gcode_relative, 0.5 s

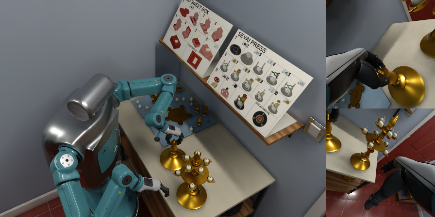R 461 -194 248, 0 0 -100, 90 43 0, 96, tips 15 -12 123, 21 106 124, 4 106 125. L 450 170 161, 0 1 -100, -85 -52 -1, 28, tips 16 -24 124, 24 -67 126, 6 -68 125. Base. Camera 697 -719 1347, -23 67 -71, 95 32 -1

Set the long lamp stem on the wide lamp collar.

T2 G91 G1 X-1.3 Y0.7 Z0.0 A0.0 B0.0 C0.0 S13.3
